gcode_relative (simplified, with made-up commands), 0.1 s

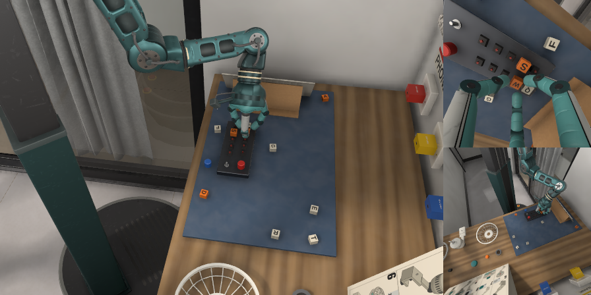R 377 -157 55, 0 0 -100, 66 76 0, 27, tips 0 -23 152, 18 11 153, -19 11 153. Base. Camera -122 -846 932, 34 57 -75, 85 -53 -1

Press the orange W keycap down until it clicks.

G91 G1 X-0.1 Y-0.2 Z1.9 A0.0 B0.0 C0.0 S27.5
M100 (middle) -1.0 0.4 0.0
